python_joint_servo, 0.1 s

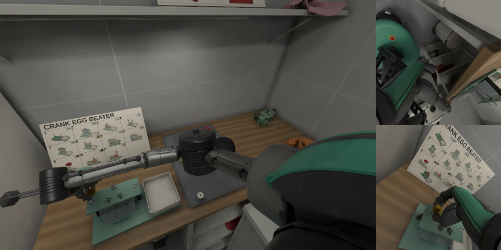R joints 65 6 -86 80 28 -87 90, 498 76 1005, 0 0 -100, 97 -24 0, 20, tips 14 29 124, 24 62 125, 6 66 125, -10 43 56, -22 42 51. L joints -24 19 12 78 96 -72 61, 275 231 834, 37 -91 18, -12 15 98, 96, tips 15 12 123, 21 -106 124, 4 -106 125, -13 -107 122, -28 -104 102. Torso joints 427. Base. Head -34 36. Camera 75 -49 1502, 67 -45 -59, -56 -83 0
right.servo_j([1.137, 0.096, -1.501, 1.395, 0.492, -1.510, 1.570])
right.gripper.move(0.020)
right.move_thumb(0.014, 0.029, 0.124)
right.move_index(0.024, 0.062, 0.125)
right.move_middle(0.006, 0.066, 0.125)
right.move_ring(-0.010, 0.043, 0.056)
right.move_little(-0.022, 0.042, 0.051)
left.servo_j([-0.418, 0.335, 0.213, 1.360, 1.671, -1.255, 1.061])
left.gripper.move(0.096)
left.move_thumb(0.015, 0.012, 0.123)
left.move_index(0.021, -0.106, 0.124)
left.move_middle(0.004, -0.106, 0.125)
left.move_ring(-0.013, -0.107, 0.122)
left.move_little(-0.028, -0.104, 0.102)
torso.move(0.427)
base.move(0.000, 0.000, 0.000)
head.move(-0.592, 0.630)

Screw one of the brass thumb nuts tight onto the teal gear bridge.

right.servo_j([1.137, 0.099, -1.501, 1.399, 0.491, -1.509, 1.571])
right.gripper.move(0.005)
right.move_thumb(0.015, 0.049, 0.117)
right.move_index(0.022, 0.052, 0.122)
right.move_middle(0.005, 0.056, 0.121)
right.move_ring(-0.011, 0.043, 0.055)
right.move_little(-0.021, 0.042, 0.051)
base.move(0.000, 0.000, -0.001)
